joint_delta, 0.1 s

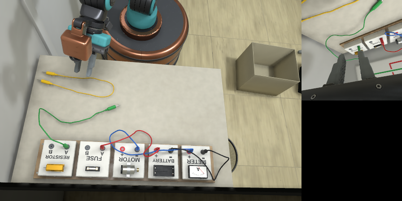R joints -4 -7 113 0 32 0, 723 48 167, 67 5 -74, -8 100 0, 26. Camera 983 293 789, -38 -3 -92, -37 92 12

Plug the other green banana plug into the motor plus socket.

R500501500500513500500
